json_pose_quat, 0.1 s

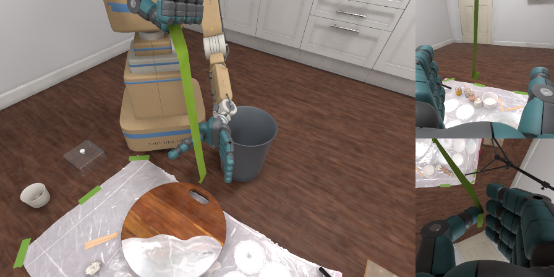R 806 106 960, 56 30 -77, 38 73 57, 7, tips 0 -20 178, 43 13 184, 14 13 184, -14 13 184, -43 13 184. L 770 151 513, 89 -46 1, -46 -89 0, 156, tips 0 97 180, 43 -93 183, 14 -93 183, -14 -93 183, -43 -93 183. Camera 1235 99 1095, -69 11 -72, 15 99 0
{"right": {"position": [0.806, 0.106, 0.960], "rotation": [0.236, 0.277, 0.899, 0.242], "gripper": 0.007, "thumb": [0.000, -0.020, 0.178], "index": [0.043, 0.013, 0.184], "middle": [0.014, 0.013, 0.184], "ring": [-0.014, 0.013, 0.184], "little": [-0.043, 0.013, 0.184]}, "left": {"position": [0.770, 0.151, 0.513], "rotation": [0.168, 0.683, -0.169, 0.690], "gripper": 0.156, "thumb": [0.000, 0.097, 0.180], "index": [0.043, -0.093, 0.183], "middle": [0.014, -0.093, 0.183], "ring": [-0.014, -0.093, 0.183], "little": [-0.043, -0.093, 0.183]}}

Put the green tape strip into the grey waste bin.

{"right": {"gripper": 0.000, "thumb": [0.000, -0.012, 0.181], "index": [0.043, 0.013, 0.183], "middle": [0.014, 0.013, 0.183], "ring": [-0.014, 0.013, 0.183], "little": [-0.043, 0.013, 0.183]}, "left": {"position": [0.792, 0.138, 0.513], "rotation": [0.169, 0.686, -0.168, 0.687]}}
